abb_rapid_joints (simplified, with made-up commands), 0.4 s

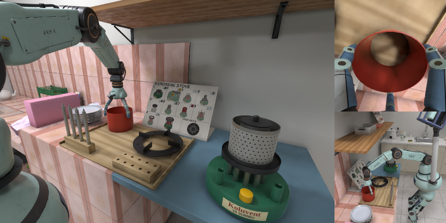R joints -26 62 54 -3 58 -51, 588 296 104, 1 1 -100, 21 98 1, 142, tips 0 -81 146, 70 40 146, -69 40 146. Torso joints 288. Base. Camera -50 -365 406, 83 45 -32, 48 -88 1
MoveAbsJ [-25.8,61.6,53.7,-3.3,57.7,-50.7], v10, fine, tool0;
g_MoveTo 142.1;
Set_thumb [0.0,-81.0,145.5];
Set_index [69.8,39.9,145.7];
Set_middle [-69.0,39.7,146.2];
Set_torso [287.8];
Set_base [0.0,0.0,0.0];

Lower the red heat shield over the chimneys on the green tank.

MoveAbsJ [-25.1,57.4,58.2,-3.5,57.7,-51.2], v80, fine, tool0;
g_MoveTo 129.7;
Set_thumb [0.0,-63.1,150.8];
Set_index [43.7,25.4,151.8];
Set_middle [-42.2,23.8,152.7];
Set_base [-0.1,0.2,0.0];
